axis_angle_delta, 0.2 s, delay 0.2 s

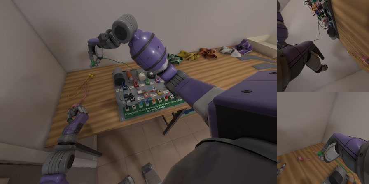R 540 -36 1167, 11 41 -91, 90 35 27, 2, tips 16 35 124, 16 59 125, 7 45 63, -10 43 56. L 457 137 1000, 98 21 4, -21 98 -5, 12, tips 15 -27 124, 15 -66 125, 6 -43 74, -10 -40 66. Base. Head -28 50. Camera 98 -36 1409, 57 -30 -77, -47 -88 0

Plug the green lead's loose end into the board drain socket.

right position: -4.1 -4.4 -2.3; rotation: -0.65 -0.58 0.49 28.8; gripper: 0.0; thumb: 0.1 0.8 -0.2; index: 0.1 -0.8 -0.2; middle: 0.0 0.0 0.0; ring: 0.0 0.0 0.0
left thumb: 0.0 0.0 0.0; index: 0.0 0.0 0.1; middle: 0.0 0.0 0.0; ring: 0.0 0.0 0.0
base: 0.0 0.0 0.0
